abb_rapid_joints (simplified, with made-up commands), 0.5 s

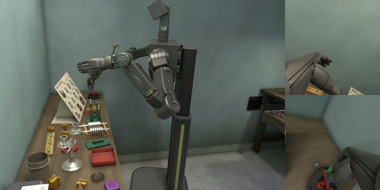R joints 67 49 -90 73 50 -55 83, 611 -352 81, -2 17 -98, 76 -64 -13, 10, tips 12 23 105, 13 54 106, 5 37 57, -8 34 51, -18 34 46. L joints -19 50 54 138 71 -61 85, 421 360 443, 63 -71 -31, -75 -67 1, 81, tips 13 10 103, 18 -89 104, 3 -90 105, -11 -90 102, -24 -88 86. Torso joints 800. Base. Camera 106 1467 689, 4 -94 -33, -100 -5 5
T_ROB_R: MoveAbsJ [67.3,49.0,-90.0,73.2,50.1,-55.2,83.4], v10, fine, tool0;
T_ROB_R: g_MoveTo 9.6;
T_ROB_R: Set_thumb [12.1,23.4,104.9];
T_ROB_R: Set_index [12.8,54.2,105.8];
T_ROB_R: Set_middle [5.2,37.0,56.9];
T_ROB_R: Set_ring [-8.0,34.4,50.7];
T_ROB_R: Set_little [-17.8,34.1,45.7];
T_ROB_L: MoveAbsJ [-19.4,49.5,54.2,138.0,71.4,-60.5,85.4], v10, fine, tool0;
T_ROB_L: g_MoveTo 80.6;
T_ROB_L: Set_thumb [12.6,10.3,103.3];
T_ROB_L: Set_index [17.7,-89.0,104.3];
T_ROB_L: Set_middle [3.3,-89.5,105.3];
T_ROB_L: Set_ring [-10.6,-90.1,102.1];
T_ROB_L: Set_little [-23.7,-87.9,85.7];
Set_torso [800.2];
Set_base [0.0,0.0,0.0];

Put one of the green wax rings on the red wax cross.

T_ROB_R: MoveAbsJ [67.8,49.9,-91.3,79.3,39.0,-59.6,91.4], v50, fine, tool0;
T_ROB_R: g_MoveTo 18.0;
T_ROB_R: Set_thumb [12.0,17.8,104.9];
T_ROB_R: Set_index [12.3,60.6,105.8];
T_ROB_R: Set_middle [5.2,36.0,59.9];
T_ROB_R: Set_ring [-8.0,34.4,52.2];
T_ROB_R: Set_little [-17.8,34.1,46.7];
